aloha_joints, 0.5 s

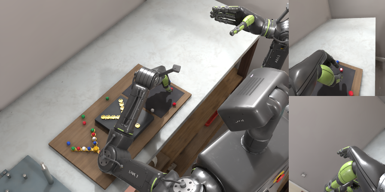R joints 40 36 34 134 -97 85 -86, 367 -256 359, 30 95 6, 95 -30 7, 96, tips 15 -12 123, 21 106 124, 4 106 125, -13 107 122, -28 104 102. L joints 62 10 -51 98 59 -79 42, 455 -110 59, -25 -35 -90, -81 58 0, 10, tips 15 -29 124, 15 -64 125, 6 -44 75, -10 -40 66, -21 -39 59. Torso joints 254. Camera -157 536 1093, 48 -41 -78, -65 -76 0
[1.085, 0.175, -0.895, 1.709, 1.035, -1.387, 0.733, 0.11, 0.015, -0.029, 0.124, 0.015, -0.064, 0.125, 0.006, -0.044, 0.075, -0.010, -0.040, 0.066, -0.021, -0.039, 0.059, 0.702, 0.622, 0.600, 2.330, -1.693, 1.484, -1.502, 1.00, 0.015, -0.012, 0.123, 0.021, 0.106, 0.124, 0.004, 0.106, 0.125, -0.013, 0.107, 0.122, -0.028, 0.104, 0.102, 0.254]

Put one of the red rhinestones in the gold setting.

[1.118, 0.198, -0.938, 1.708, 1.064, -1.351, 0.755, 0.10, 0.015, -0.030, 0.124, 0.015, -0.065, 0.125, 0.006, -0.044, 0.075, -0.010, -0.040, 0.065, -0.021, -0.039, 0.059, 0.703, 0.622, 0.599, 2.331, -1.694, 1.484, -1.501, 1.00, 0.015, -0.012, 0.123, 0.021, 0.106, 0.124, 0.004, 0.106, 0.125, -0.013, 0.107, 0.122, -0.028, 0.104, 0.102, 0.254]
